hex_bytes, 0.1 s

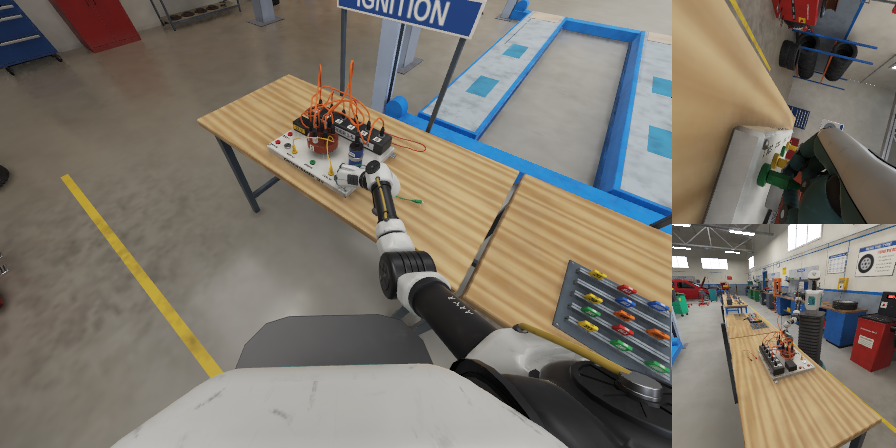R 34 608 634, -8 47 88, -100 -1 -9, 0, tips 11 42 104, 19 51 110, 6 45 62, -10 43 56, -22 42 51. Base. Head -1 55. Camera 664, 0 83 55, 100 0 0

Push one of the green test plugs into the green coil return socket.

75A80C80D800800800FEE7FE80F800800800800800800800800800800800800800800800800800800
